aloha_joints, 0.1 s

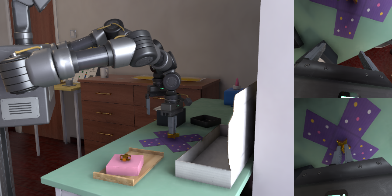R joints 102 -1 -118 65 -69 22 25, 609 -60 44, 0 0 -100, -74 -68 0, 11. L joints 113 2 -128 76 -58 31 77, 600 91 95, 0 0 -100, -100 -3 0, 105. Torso joints 620. Base. Camera 231 -1219 413, 22 96 -19, 97 -23 -2
[1.978, 0.035, -2.236, 1.335, -1.021, 0.541, 1.343, 0.95, 1.777, -0.018, -2.054, 1.135, -1.207, 0.392, 0.432, 0.10, 0.620, 0.000, 0.000, 0.000]

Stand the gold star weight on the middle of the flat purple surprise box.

[1.978, 0.036, -2.235, 1.338, -1.021, 0.539, 1.344, 0.95, 1.754, -0.020, -2.059, 1.131, -1.194, 0.373, 0.433, 0.07, 0.621, 0.000, 0.000, 0.000]
